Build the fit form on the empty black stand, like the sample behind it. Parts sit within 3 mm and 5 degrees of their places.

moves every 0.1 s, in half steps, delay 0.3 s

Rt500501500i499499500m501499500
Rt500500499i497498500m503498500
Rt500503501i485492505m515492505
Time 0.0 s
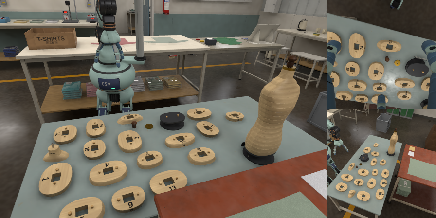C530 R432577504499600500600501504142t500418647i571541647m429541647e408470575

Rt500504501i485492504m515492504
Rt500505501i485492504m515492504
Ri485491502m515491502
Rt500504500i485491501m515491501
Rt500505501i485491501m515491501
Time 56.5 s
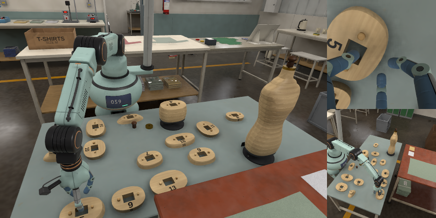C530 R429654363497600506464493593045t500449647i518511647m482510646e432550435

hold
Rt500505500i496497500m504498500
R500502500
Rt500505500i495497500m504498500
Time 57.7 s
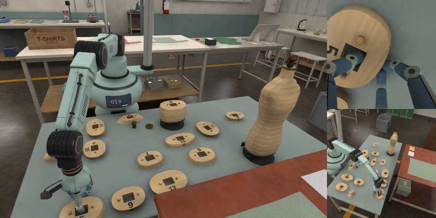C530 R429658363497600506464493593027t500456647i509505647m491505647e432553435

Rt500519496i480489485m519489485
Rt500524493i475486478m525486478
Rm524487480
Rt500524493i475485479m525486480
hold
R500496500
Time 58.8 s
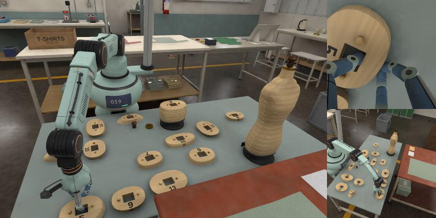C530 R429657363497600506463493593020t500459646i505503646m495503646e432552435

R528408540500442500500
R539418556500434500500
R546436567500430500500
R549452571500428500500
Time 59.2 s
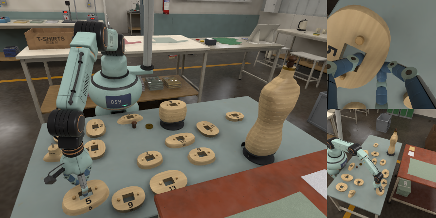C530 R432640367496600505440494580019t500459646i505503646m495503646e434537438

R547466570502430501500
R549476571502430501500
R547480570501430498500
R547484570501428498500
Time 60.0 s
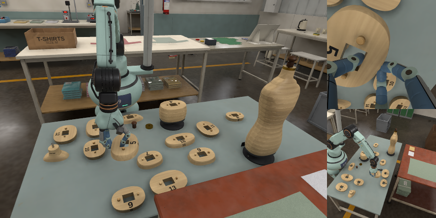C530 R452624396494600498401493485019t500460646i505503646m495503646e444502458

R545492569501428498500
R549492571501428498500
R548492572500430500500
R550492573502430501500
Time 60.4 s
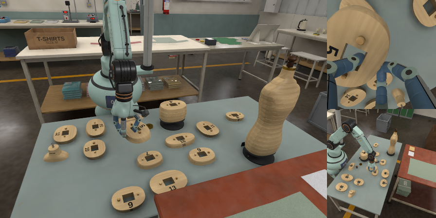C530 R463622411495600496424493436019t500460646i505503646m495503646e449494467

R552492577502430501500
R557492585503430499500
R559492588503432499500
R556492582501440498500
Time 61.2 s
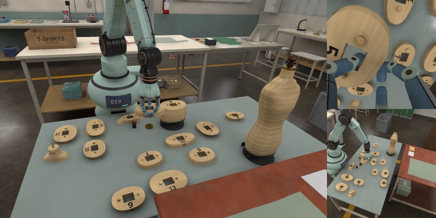C530 R486619445501600493515493401019t500460646i505503646m495503646e456483485

R514498520503492499500
R506500510
hold
hold
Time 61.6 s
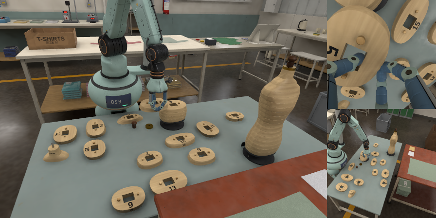C530 R493618455501600494532494406019t500460646i505503646m495503646e458482490

R500498500
B498504500
B495510500
B492518500
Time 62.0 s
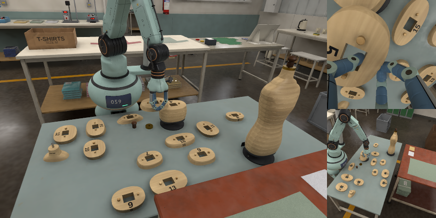C530 R493618455501600494533494406019t500460646i505503646m495503646e458481490

B490524500
B488529499
B486532499
B485533500
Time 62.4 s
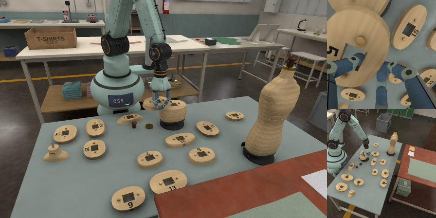C530 R497617459502600495533494406019t500460646i505503646m495503646e461481493

B486532500
R500500500 B487530499
B489526499
B492520500
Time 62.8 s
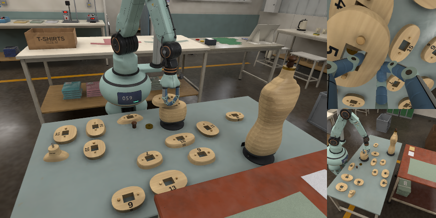C530 R507618468501600495532494406019t500460646i505503646m495503646e472481503

B494514500
hold
hold
hold
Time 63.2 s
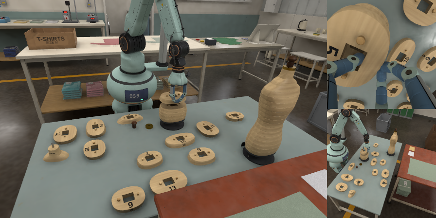C530 R517618476501600494532494406019t500460646i505503646m495503646e482481511

hold
hold
hold
hold
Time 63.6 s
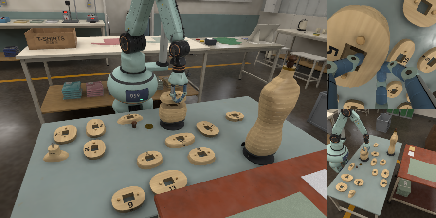C530 R517618477501600495532494406019t500460646i505503646m495503646e483481512

R500506500
R500512500
R502514501
R502512501
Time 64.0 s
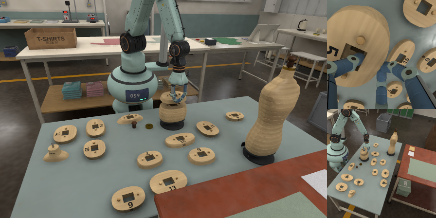C530 R517618477501600495532494406019t500460646i505503646m495503646e483481512

R499510502
R499506502
R500502500
R500500500
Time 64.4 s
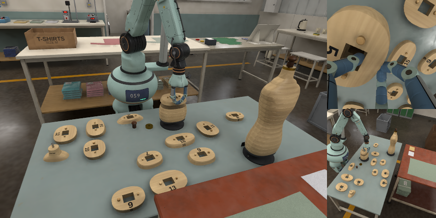C530 R518620477501600495532494406019t500460646i505503646m495503646e484483511

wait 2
R500502500496500500500
R502506501490500497500
R502506504490500497500
R502506501
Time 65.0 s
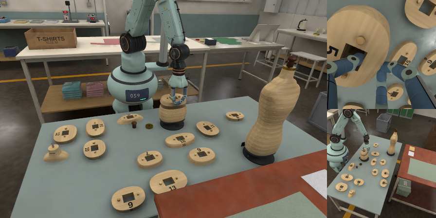C530 R518621477501600495532494406019t500460646i505503646m495503646e485483510

R500508500498500499500
R500508500
R500508500
R500508500
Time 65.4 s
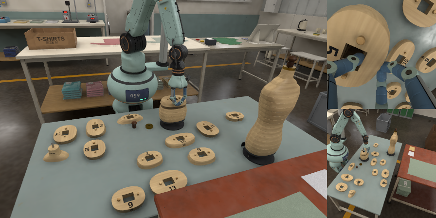C530 R518623478503599489532488406019t500460646i505503646m495503646e486483511

R500508500
R501508498
R501506498
hold
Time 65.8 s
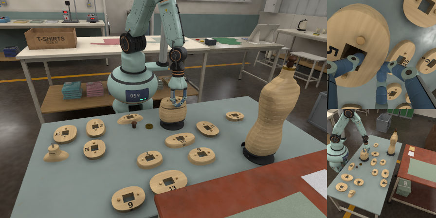C530 R518624477503599488532488406019t500460646i505503646m495503646e487484509

hold
R500502500t500499500i491495493m508495494
Rt500488500i506503500m494503500
Rt500484499
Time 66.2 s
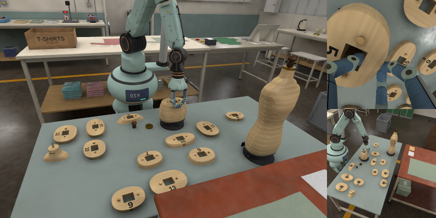C530 R518626477503599488532488406019t500460646i505503646m495503646e487485509

Rt500485499i505504500m495504500
Rt500499500i507504501m493504501
Rt500507501i507505501m493505501
Rt500509501i507504501m493504501
hold
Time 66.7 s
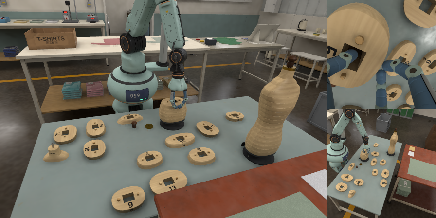C530 R518626477503599488532488406036t500444646i510505645m490505645e488485508

Rt500503500
hold
hold
R500488500
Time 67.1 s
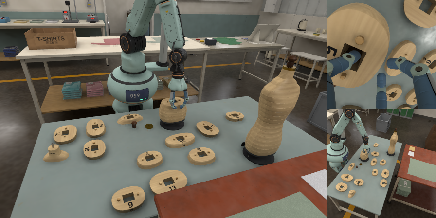C530 R518626477503599488532488406043t500452647i517510646m483510646e488485508

R500476500
R502466497
R505462487
R515472467
R524488447502500501500
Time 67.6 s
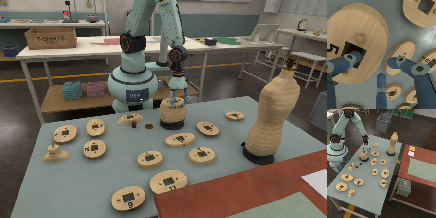C530 R518624477503599488532488406043t500453646i518510647m482510647e486484510

R533508429
R538522416502500501500
R540530412502500501500
R541536410502502501500
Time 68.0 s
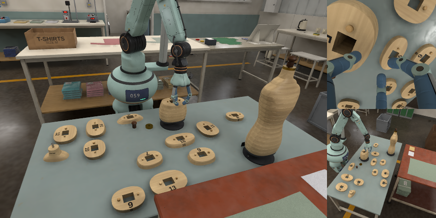C530 R521618470503599489532488406043t500453646i518510647m482510647e484483510

R540538412502502501500
R542540413503500499500
R539540414
R540540412500500500500
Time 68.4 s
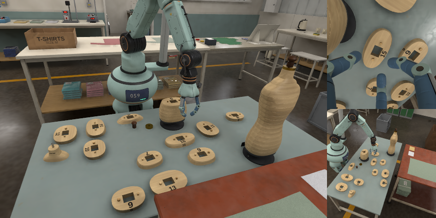C530 R529624452502600491532491406043t500453646i518510647m482510647e492494498

R539540414502502501500
R540542417
R536542423500500500500
R530538432
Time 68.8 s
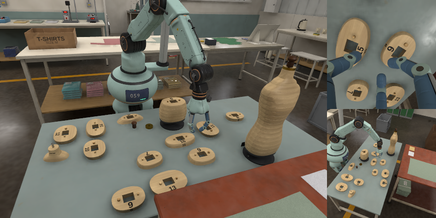C530 R538633433501600494531493405043t500453646i518510647m482510647e498510486

R525534445
R519530460
R511524477500500500500
R505516487
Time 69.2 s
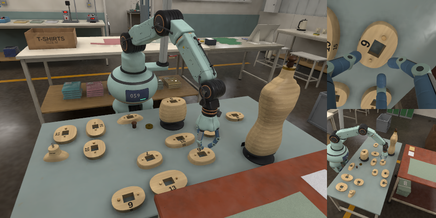C530 R546641416500600495531495405043t500453646i518510647m482510647e503530477

R503508495
hold
hold
hold
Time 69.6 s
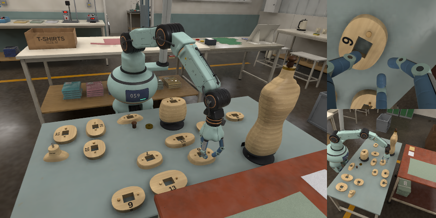C530 R548646410500600496531496405043t500453646i518510647m482510647e505541474

R501516498
R500534496
R499544497
R500540500
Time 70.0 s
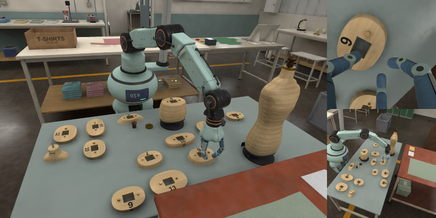C530 R548647410500600495531495405043t500453646i518510647m482510647e505541474

R500532500498502499500
R500522500
R500512500500500500500
hold
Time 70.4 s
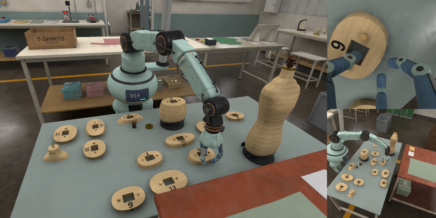C530 R548654409500600495531495405043t500453646i518510647m482510647e506547473

hold
Rt500505500i496498500m504498500
R500500500
Rt500505500i496498500m504498500
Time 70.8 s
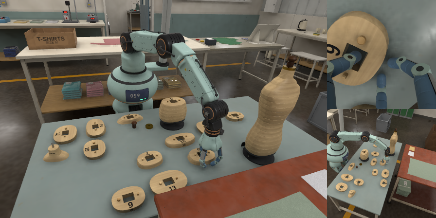C530 R549658409501600495530495405043t500453646i518510647m482510647e506550473

Rt500505500i496498500m504498500
R500502500t500505500i496498500m504498500
Rt500499500i496497500m504497500
Rt500498500i495497500m505497500
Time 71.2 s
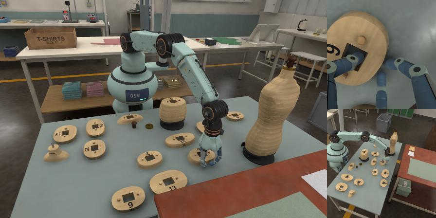C530 R549658409501600495530495405034t500458647i514508647m485508647e506550473

Ri495497500m505497500
Ri495497500m505497500
Ri495497500m505497500
Rt500503500i496498498m504498498
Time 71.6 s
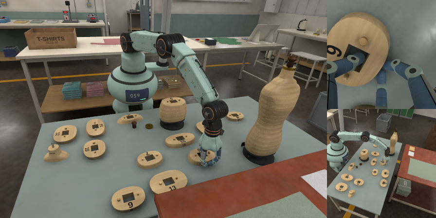C530 R549658409501600495530495405026t500459647i510505647m490505647e506550473

Rt500511498i488493491m512494491
Rt500519495i479489483m521489483
Rt500522492i476487479m524487479
Rt500521493
Rt500522493i475486480m525486480
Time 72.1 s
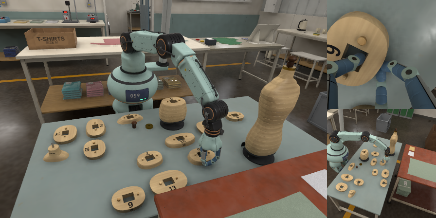C530 R549658409501600495530495405019t500461647i506503647m494503646e506550473

R500498500
R500488500
R499472502
R498450508
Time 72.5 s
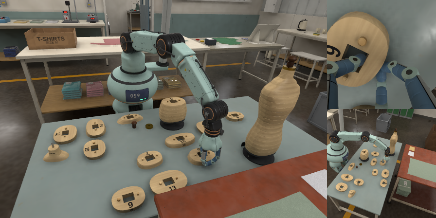C530 R549658409501600495530495405017t500462646i505503646m495503646e506550473

R493430517
R486416529
R479410543
R473412558502498501500
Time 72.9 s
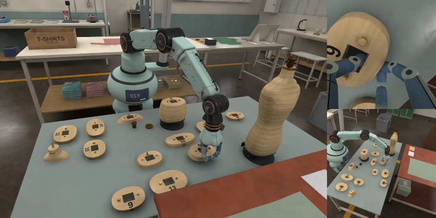C530 R548651410501600495530495405017t500463646i505503646m495503646e505544474

R469422565
R465428575
R463436583
R461446586
